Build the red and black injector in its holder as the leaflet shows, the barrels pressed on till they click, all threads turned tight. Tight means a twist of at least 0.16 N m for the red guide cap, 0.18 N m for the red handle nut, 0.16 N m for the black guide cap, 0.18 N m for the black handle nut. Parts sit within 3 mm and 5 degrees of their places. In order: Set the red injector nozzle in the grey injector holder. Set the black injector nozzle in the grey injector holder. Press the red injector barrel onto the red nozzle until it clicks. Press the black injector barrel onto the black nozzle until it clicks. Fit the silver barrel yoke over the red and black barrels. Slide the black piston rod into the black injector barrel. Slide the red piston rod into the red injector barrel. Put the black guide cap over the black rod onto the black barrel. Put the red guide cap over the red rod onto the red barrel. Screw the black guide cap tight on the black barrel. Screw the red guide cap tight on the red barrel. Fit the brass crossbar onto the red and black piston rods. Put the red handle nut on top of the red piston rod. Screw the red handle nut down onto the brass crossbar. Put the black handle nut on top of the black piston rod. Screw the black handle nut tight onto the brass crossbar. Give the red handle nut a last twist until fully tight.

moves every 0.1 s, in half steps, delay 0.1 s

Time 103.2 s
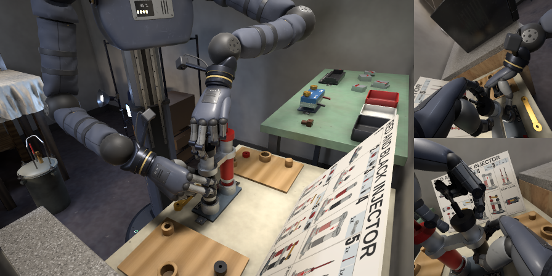C528 R491590368570558543553500415031t515523624i524569625m506569625r490543556l478542551e384557420 L492567370500600501528499596046t515484624i524422626m506423626r490460566l479461560e562511444

L499500498499388498500
L499500498501386498500
L496500499501384498500e400546450
L498500499501394498500
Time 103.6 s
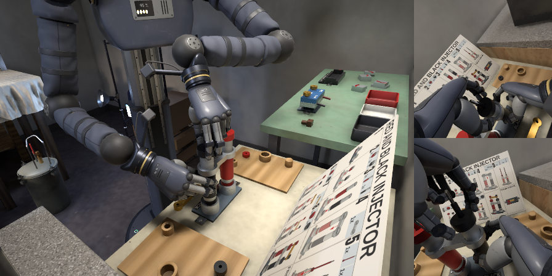C528 R491590368569558543553500415031t515523624i524569625m507569625r490543556l478542551e384557420 L492567369499600500447500585046t515484624i524422626m506423626r490460566l479461560e547526439

L498500501502438499500
L499502502502480499500
hold
hold
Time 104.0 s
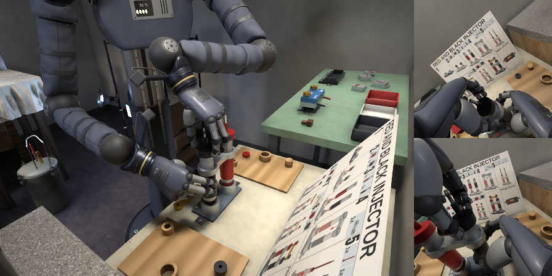C528 R491590368570557543553500415031t515523624i524569625m507569625r490543556l478542551e384556420 L491567369500600500418500558046t515484624i524422626m507423626r490460566l479461560e534531434

hold
L498500499t500495500i500506500m500506500
L498500499
Lt500495500i500506500m500506500
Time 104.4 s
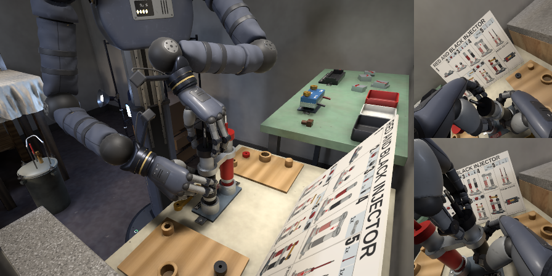C528 R491590368570557543553500415031t515523624i524569625m507569625r490543556l478542551e384556420 L491567369500600500419500558041t515482624i524425626m507425626r490460566l479461560e534530434

Lt500496500i500501500m500500499
Lt501487497i499507498m500507497r500500499l500500498
Lt502474493i498514497m499514495r500500497
Lt502471491i498516496m499516495l501500497
L500502500t502478494i498513497m499513496r500500497
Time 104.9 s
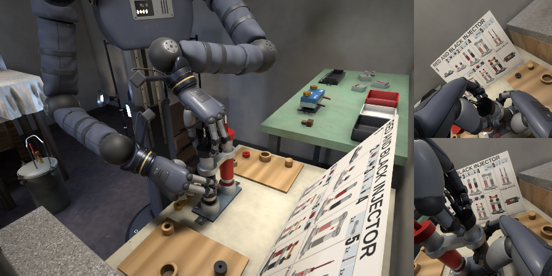C528 R491590368570557543553500415031t515523624i524569625m507569625r490543556l478542551e384556420 L491567369500600500419500558035t515478624i524428625m506427625r490460564l479461558e534530434

L500502500500510500500r500500497l501499497
L500504500500552500500t501479494i499512497m500512496r500500497
L502504501500596500500t501477493i499513497r500500497l500500498e590464535
L505504503502614501500t501479494i499511497m500510497r500499497l500500498
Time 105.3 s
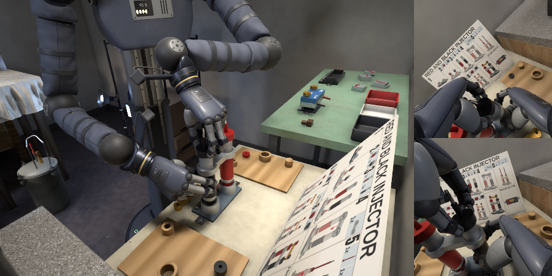C528 R490590368570557543553500415031t515523624i524569625m507569625r490543556l478542551e384556420 L491567369500600500437500578035t515478624i524429625m506428625r490460560l479460555e538529435

L505504503502616501500t501476493i499512497m500512496l500500498e594444544
L502504501501614502500t501473492i499514497m500513496r500499498l500499498
L502502501501610502500t502470490i498515496m500515495r500499498
L502502501499594502500l500499499e545426502
